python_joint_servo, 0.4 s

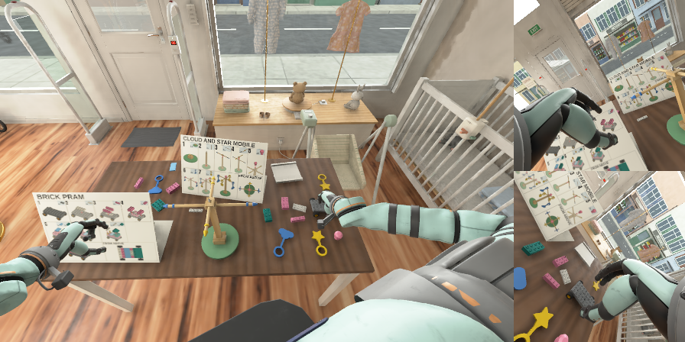R joints -6 70 -33 115 19 -64 95, 340 -427 234, 8 -16 -98, 95 -29 13, 50, tips 13 8 105, 20 70 105, 5 71 105. L joints 16 63 -33 118 47 -38 57, 448 219 362, 23 -37 -90, -92 21 -32, 28, tips 12 -11 105, 13 -67 105, 5 -37 62. Torso joints 444. Base. Head -25 46. Camera 65 -34 858, 63 -29 -72, -42 -91 0
right.servo_j([-0.107, 1.219, -0.584, 2.016, 0.331, -1.112, 1.665])
right.gripper.move(0.050)
right.move_thumb(0.013, 0.008, 0.105)
right.move_index(0.020, 0.070, 0.105)
right.move_middle(0.005, 0.071, 0.105)
left.servo_j([0.275, 1.098, -0.584, 2.052, 0.813, -0.660, 0.999])
left.gripper.move(0.028)
left.move_thumb(0.012, -0.011, 0.105)
left.move_index(0.013, -0.067, 0.105)
left.move_middle(0.005, -0.037, 0.062)
torso.move(0.444)
base.move(0.000, 0.000, 0.000)
head.move(-0.431, 0.803)

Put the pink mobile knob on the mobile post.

right.servo_j([-0.138, 1.097, -0.582, 1.647, 0.288, -0.901, 1.768])
right.move_middle(0.005, 0.070, 0.105)
left.servo_j([0.275, 1.097, -0.585, 2.051, 0.812, -0.660, 0.999])
